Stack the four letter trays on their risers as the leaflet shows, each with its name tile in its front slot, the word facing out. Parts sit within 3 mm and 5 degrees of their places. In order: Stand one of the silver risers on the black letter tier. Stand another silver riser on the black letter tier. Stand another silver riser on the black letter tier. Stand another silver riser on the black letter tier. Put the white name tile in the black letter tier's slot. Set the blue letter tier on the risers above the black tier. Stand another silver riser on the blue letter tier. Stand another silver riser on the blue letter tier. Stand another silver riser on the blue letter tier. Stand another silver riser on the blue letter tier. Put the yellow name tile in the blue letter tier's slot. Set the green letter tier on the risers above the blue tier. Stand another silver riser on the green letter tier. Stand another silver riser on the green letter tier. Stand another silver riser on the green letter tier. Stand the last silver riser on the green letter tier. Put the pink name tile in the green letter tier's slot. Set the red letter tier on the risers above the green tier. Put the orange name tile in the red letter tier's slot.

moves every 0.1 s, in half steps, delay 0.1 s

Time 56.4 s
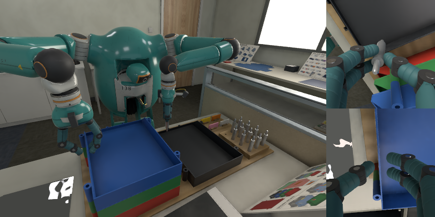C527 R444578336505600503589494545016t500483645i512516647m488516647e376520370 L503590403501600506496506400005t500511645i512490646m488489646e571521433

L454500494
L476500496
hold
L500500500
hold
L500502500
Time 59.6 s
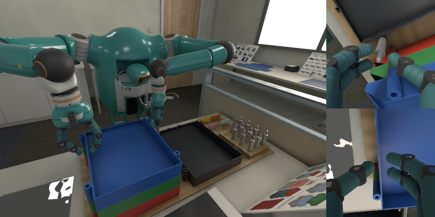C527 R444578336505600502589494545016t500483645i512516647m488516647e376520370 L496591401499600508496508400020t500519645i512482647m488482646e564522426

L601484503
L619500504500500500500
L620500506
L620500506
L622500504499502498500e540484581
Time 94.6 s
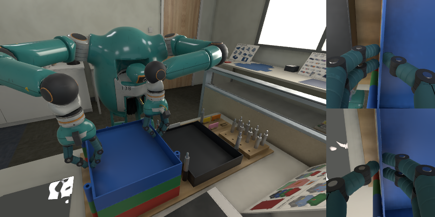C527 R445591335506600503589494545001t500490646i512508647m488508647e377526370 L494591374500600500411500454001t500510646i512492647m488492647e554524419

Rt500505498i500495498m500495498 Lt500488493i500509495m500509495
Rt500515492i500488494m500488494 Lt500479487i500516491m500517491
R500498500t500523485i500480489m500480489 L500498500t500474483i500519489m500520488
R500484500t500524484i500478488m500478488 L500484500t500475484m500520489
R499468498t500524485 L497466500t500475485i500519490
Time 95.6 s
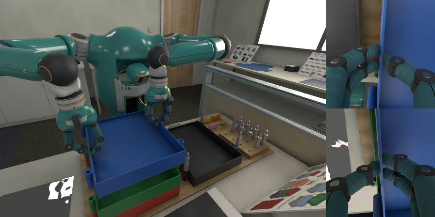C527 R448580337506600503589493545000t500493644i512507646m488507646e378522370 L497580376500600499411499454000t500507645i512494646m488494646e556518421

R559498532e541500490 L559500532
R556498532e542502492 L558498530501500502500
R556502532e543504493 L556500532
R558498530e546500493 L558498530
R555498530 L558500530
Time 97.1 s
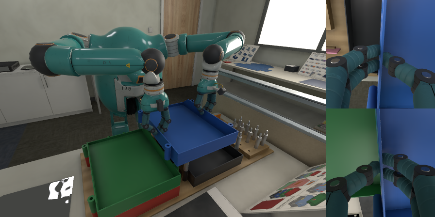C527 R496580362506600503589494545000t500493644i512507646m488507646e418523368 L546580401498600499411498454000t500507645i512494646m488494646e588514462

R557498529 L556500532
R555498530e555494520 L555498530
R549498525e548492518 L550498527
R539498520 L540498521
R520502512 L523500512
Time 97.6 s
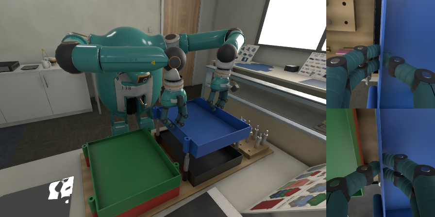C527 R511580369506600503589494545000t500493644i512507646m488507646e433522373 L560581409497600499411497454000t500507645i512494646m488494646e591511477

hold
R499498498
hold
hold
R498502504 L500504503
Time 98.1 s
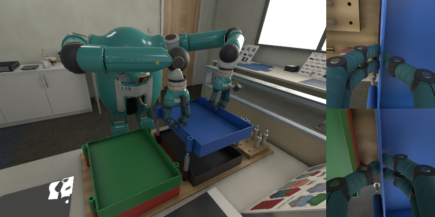C527 R513580370506600503589493545000t500493644i512507646m488507646e435523374 L562581409497600499411497454000t500507645i512494646m488494646e591511479

R497508505500502500500 L498510504
R497510503 L500512503
R498508501 L500510500
R500508500 L500508500
R500508500 L500508500
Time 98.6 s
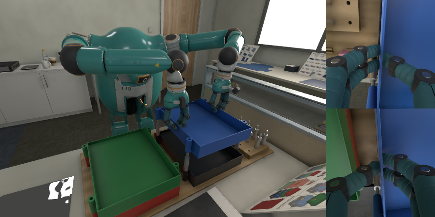C527 R513582371506600503589493545000t500493644i512507646m488507646e435524373 L562583410497600499411497454000t500507645i512494646m488493646e591512479

R500508500 L500508500
R498508501 L500508500
R500508500 L500506500
R500506500 L500506500
hold
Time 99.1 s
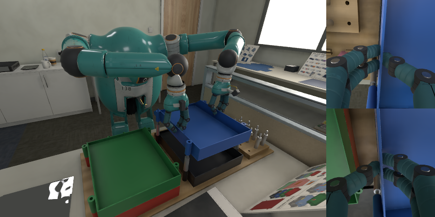C527 R513585371506600503589493545000t500493644i512507646m488507646e435525373 L562586410497600499411497454000t500507645i512494646m488493646e591513479

hold
hold
R500508500 L498508501
R500518500 L498518501
R498520501 L500520500
R500514500 L500512500
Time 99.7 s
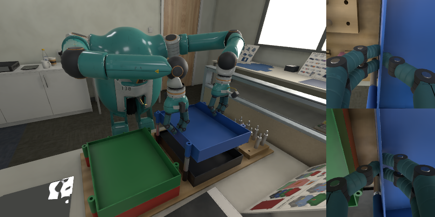C527 R513587371506600503589494545000t500493644i512507646m488507646e435527374 L562588410497600499411497454000t500507645i512493646m488493646e591514478

hold
L501508502
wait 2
R500500500t500513494i500489495m500489495 Lt500487493i500509496m500511495
R500498500t500499500i500499500m500499500 L501504502t500501500i500501500m500501500
Rt500498500i500501500m500501500 Lt500501500i500499500m500499500
Rt500498500i500503500m500503500 Lt500502500i500497500m500497500
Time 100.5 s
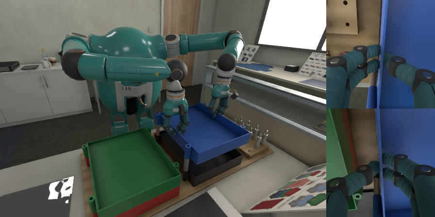C527 R513589371506600503589493545000t500491645i512507647m488508647e435528374 L562589410498600498411497454000t500509645i512493646m488493646e591514478

Rt500497499i500504499m500504499 Lt500503500i500496500m500496500
Rt500493500i500508500m500508500 Lt500506500i500493500m500492500
R500496500m500506500 L500498500t500507500
R500492500i500504500 L500494500t500504500
R500482500 L500482500i500497501
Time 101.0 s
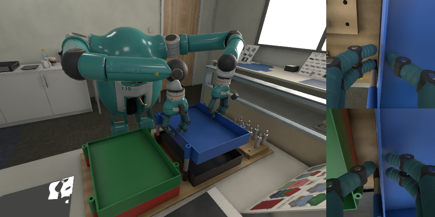C527 R512588371506600503589494545014t500484645i512515647m488515647e435528374 L562589410497600499411497454013t500516645i512486646m488485646e592514478

R500470500 L500470500
R500464500 L500464500e498476507
R500466500 L500466500e497480503
R500480500 L500478500
L500494500
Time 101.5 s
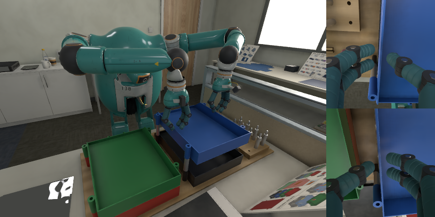C527 R513580371506600503589493545015t500483645i512515646m488516647e435524373 L562581410497600498411497454015t500517645i512484647m488484646e591510479

hold
hold
B499499500
B495496500
B489491500
B486488500
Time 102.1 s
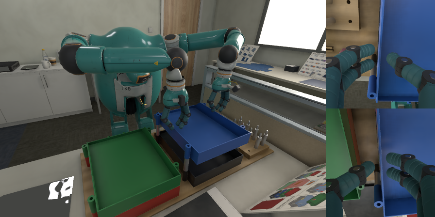C527 R511581371506600503589494545015t500483645i512515646m488516647e434523374 L561582411497600499411497454015t500517645i512484647m488484646e590510480

B491491500
hold
hold
R507504497
hold
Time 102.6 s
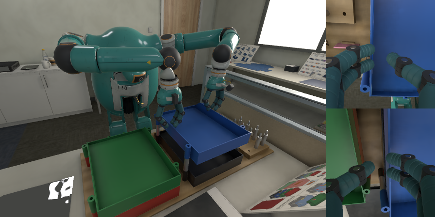C527 R507581373506600503589493545015t500483645i512515646m488516647e429523376 L557582412497600499411497454015t500517645i512484647m488484646e585510482

hold
hold
hold
hold
hold
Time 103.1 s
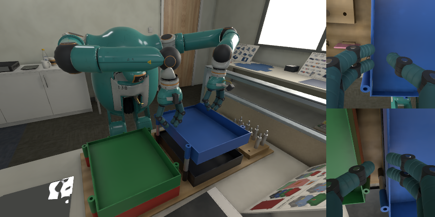C527 R507580373506600503589493545015t500483645i512515646m488516647e429523376 L557581413497600499411497454015t500517645i512484647m488484646e586510482

R488490494 L507490502500492500500t500502500i500498500m500498500
R475482485 L521482504502482499500
R451486468 L549486509503464497500
R428496453 L578496514504446499500
R411500444 L593502517504436499500
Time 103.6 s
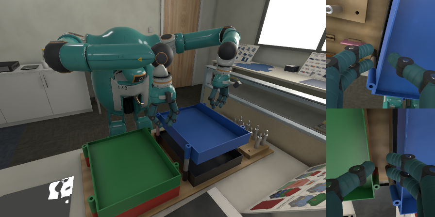C527 R499578369506600503589493544015t500483645i512515646m488516647e424522374 L564579414498600500423499437019t500519645i512483647m488482646e586509485

R402500440500498500500e408496479 L596506517506434498500
R400502437e408494485 L582518516505434496500
R402500436 L564530512505438496500
R400502437 L550552508505446496500
R403500437 L538568505505456496500
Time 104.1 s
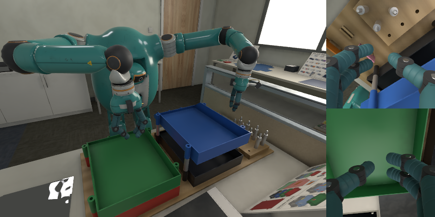C527 R472578352506600503589493545015t500483645i512515646m488516647e399522369 L586584418499600504473504404019t500519645i512482647m488482646e586510489

R403504437 L521564504502468496500
R404510439 L508546501500478497500
R421534451498498501500e449506507 L500524500
R443558464
R468558480 L501500502500500500500
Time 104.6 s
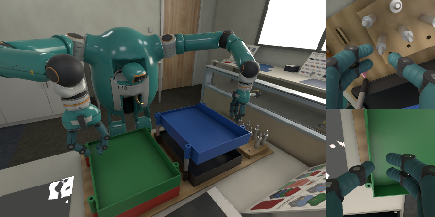C527 R447583337506600503588494546015t500483645i512515646m488516647e379523370 L590597419500600506495506400019t500519645i512482647m488482646e587515487

R489544493
R500522500 L500500500
R501508502
hold
R500500500
hold
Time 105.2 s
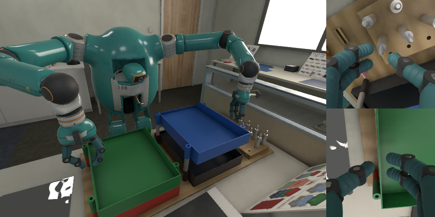C527 R444591335505600502588494546015t500483645i512515646m488516647e377528371 L590597419500600506495506400019t500519645i512482647m488482646e587515487

L502510499502500499500
L502522499
L502532499
L503536497t500496500i500505500m500504500
L502534499t500495500
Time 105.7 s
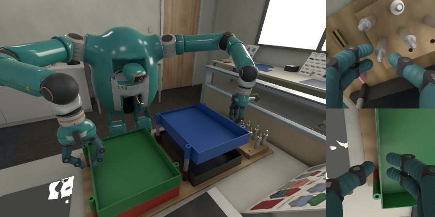C527 R444591335505600502588494546015t500483645i512515646m488516647e377528371 L591602419500600506495506400019t500519645i512482647m488482646e587517485

L500526500i500505500m500505500e499504493
L500514500t500495500i500506500m500505500
Lt500495500i500505500m500505500
Lt500500501i500506500m500505500
Lt500498499i500503499m500502499
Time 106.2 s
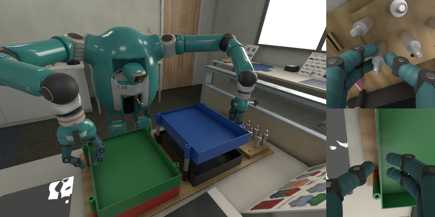C527 R444591335505600502588494546015t500483645i512515646m488516647e377527371 L591606418500600506495506400007t500513646i512489647m488488647e587518484

Lt500493497i500505497m500504498
L500498500t500488494i500507496m500506497
L500484500
L500462500t500489495i500508497m500507497
L500440500i500509497
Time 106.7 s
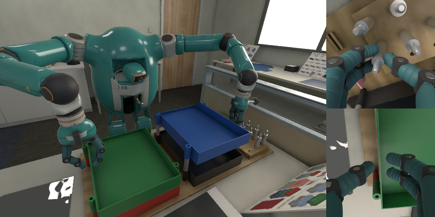C527 R444591335505600502588494546015t500483645i512515646m488516647e377527371 L591604419501600506495506400005t500512645i512490647m488489646e587518484

L499422498t500490496
L499400498
L496384498500498500500
L482384497
L462394492
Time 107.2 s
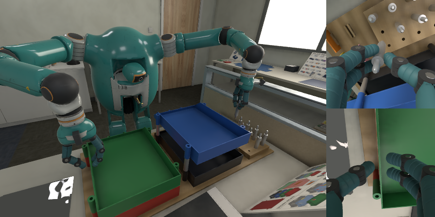C527 R444591335505600502588494546015t500483645i512515646m488516647e377527371 L590578418501600506496506400005t500512645i512490647m488490646e586510489

L439422488
L421454485
L414478482e497490471
L411492482
L414498482
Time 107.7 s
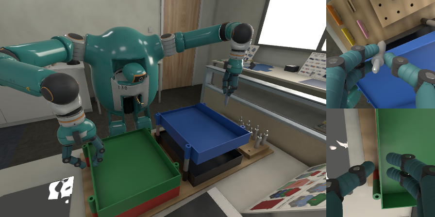C527 R444591335505600502589494546015t500483645i512515646m488516647e377528371 L571563415501600506496506400005t500512645i512490647m488490646e585505486

L414498482
L414502482
L414502482
L414500482
L414500482e485498443
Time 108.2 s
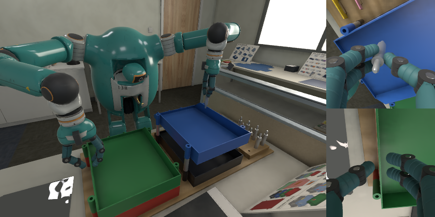C527 R444591335505600502588494546015t500483645i512515646m488516647e377528371 L547563410501600506496506400005t500512645i512490647m488490646e583506473

L415500484e479496440
L415500484e477500436
R500502500 L415502484e473502435
L414502482e469502433
L414498482e463498432
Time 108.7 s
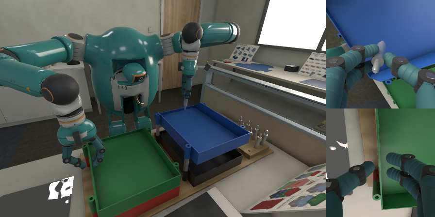C527 R444591335505600502588494546015t500483645i512515646m488516647e377528371 L523563406501600506496506400005t500512645i512490647m488490646e577506456

L415502484501500502500e459500433
L415500484
L418498481
L433502487
L451500491
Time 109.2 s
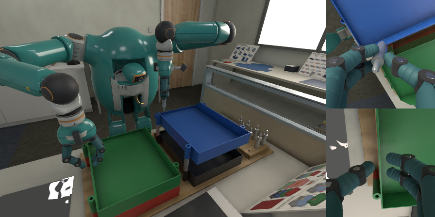C527 R444591335505600502588494546015t500483645i512515646m488516647e377527371 L500563401501600507496507400005t500512645i512490647m488490646e565505438

L475500495
L492500499
hold
hold
L502506499503500497500
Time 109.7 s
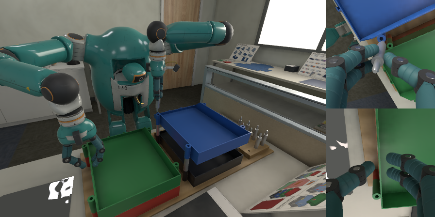C527 R444591335505600502588494546015t500483645i512515646m488516647e377528371 L495563401501600506496506400005t500512645i512490647m488490646e560506433

L500514500505500496500i500510496
L500514500505500496500
L501510502
L501510502
L500514500
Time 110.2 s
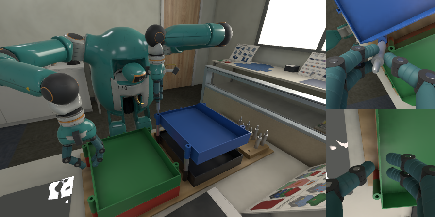C527 R444591335505600502588494546015t500483645i512515646m488516647e377528371 L495566401503600509496509401005t500512645i512490647m488490646e559507431

L500520500
L500524500
L500524500
L500520500
L500512500
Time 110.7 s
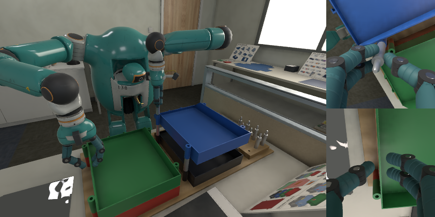C527 R444591335505600502588494546015t500483645i512515646m488516647e377528371 L495572401503600509496509401005t500512645i512490647m488490646e559510431

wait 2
L500502500t500493497i500507497m500505498
L500500500t500497499i500503499m500502499
Lt500501500i500499500m500499500
Lt500502500i500498500m500498500
Lt500503500i500497500m500497500
Lt500504500i500496500m500496500
L500498500t500505500i500493499m500494500
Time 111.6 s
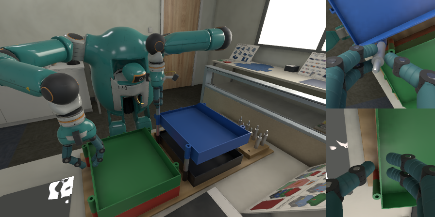C527 R444591335505600502588494546015t500483645i512515646m488516647e377528371 L495572401503600509496509401009t500514645i512488647m488488646e559510431

L500492500
L500476500i500497500
L503458500
L516438500
L535428502
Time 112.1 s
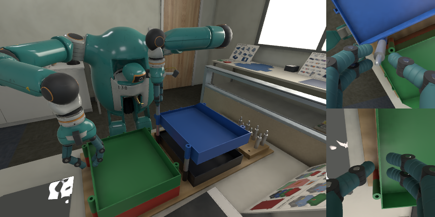C527 R444591335505600502588494546015t500483645i512515646m488516647e377528371 L495567401503600509496509400020t500519645i512482647m488482646e559508431

L573452508500500503500e545474556
L611484510
L627502510
L627500510499502498500
L627500510
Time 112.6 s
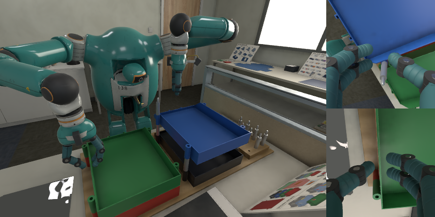C527 R445591335505600502588494546015t500483645i512515646m488516647e377528371 L518557402501600509496509400020t500519645i512482647m488482646e572504448

L627500510498500501500
L628500509
L630500511499500498500e520498566
L625504512e514494558
L621510510499500498500
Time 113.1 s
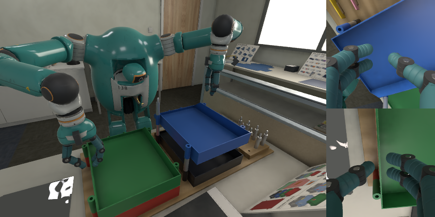C527 R444591335505600502589494546015t500483645i512515646m488516647e377528371 L554557405501600508496508400020t500519645i512482647m488482646e582505469

L618522510
L613536509497500500500
L596554507
L580568507
L561580505
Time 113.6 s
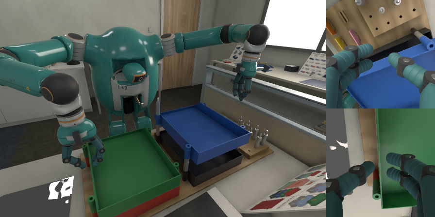C527 R444591335505600502588494546015t500483645i512515646m488516647e377527371 L585565407500600506496506400020t500519645i512482647m488482646e585508479

L544588503
L528592500
L516588500
L508572501
L503550500
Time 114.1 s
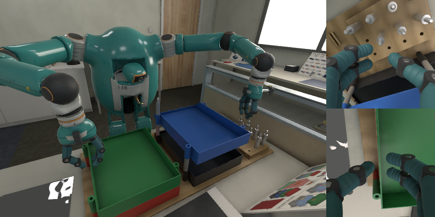C527 R444591335505600502588494546015t500483645i512515646m488516647e377527371 L596589408500600507496507400020t500519645i512482647m488482646e586517477

L500528500
hold
hold
hold
L500510500498502501500
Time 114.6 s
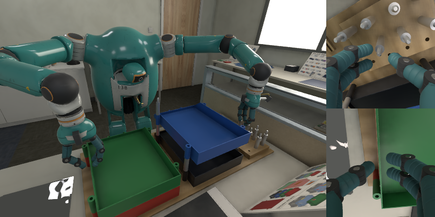C527 R444591335505600502588494546015t500483645i512515646m488516647e377527371 L596596408500600506496506400020t500519645i512482647m488482646e586519477

L498524501e500502497
L500534503
L498536501t500496500i500504500m500503500
L498534501i500505500m500504500
L500528500t500496501i500505500
